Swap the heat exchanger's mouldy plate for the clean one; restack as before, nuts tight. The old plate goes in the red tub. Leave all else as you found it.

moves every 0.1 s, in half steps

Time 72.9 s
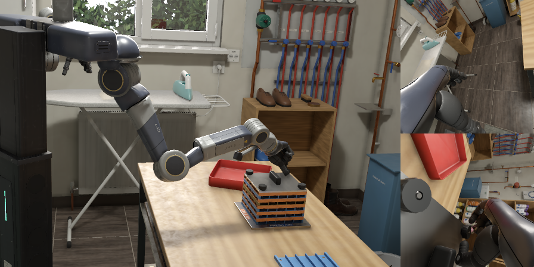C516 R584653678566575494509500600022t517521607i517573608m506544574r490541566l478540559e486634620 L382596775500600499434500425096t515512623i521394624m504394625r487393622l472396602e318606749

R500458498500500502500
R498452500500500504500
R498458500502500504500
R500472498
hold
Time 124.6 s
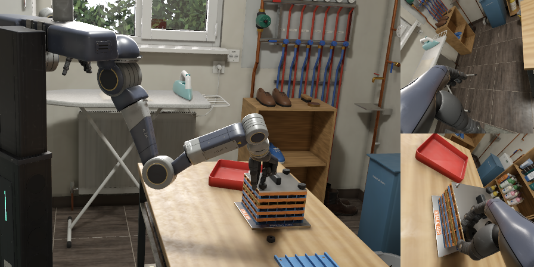C516 R552651639500600500542500591027t515527624i524567625m506570626r490540566l478539560e478637613 L382596775500600499434500425096t515512623i521394624m504394625r487393622l472396602e318606749

R521500529
R536500499
R542500481m500501500
R547498479m500501500
R538500487t497506499
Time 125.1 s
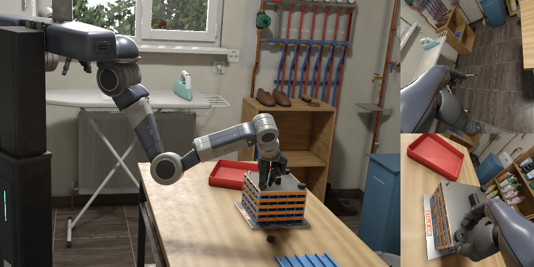C516 R561651640500600500542500591030t515522625i524567625m506567625r490540566l478539560e485632611 L382596775500600499433500425096t515512623i521394624m504394625r487393622l472396602e318606749

R518500494t499506499
Rt499502500
hold
Rt500499500
hold
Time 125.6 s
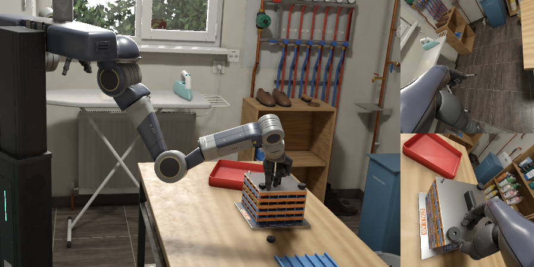C516 R564651639500600500542500591025t514527624i524567625m506568625r490540566l478539560e487631611 L382596775500600499434500425096t515512623i521394624m504394625r487393622l472396602e318606749

R496500498
R474500497
R456500497t501503500i500496500m500496500
R464500499t501501500m500495500
Rt501499500i500495500
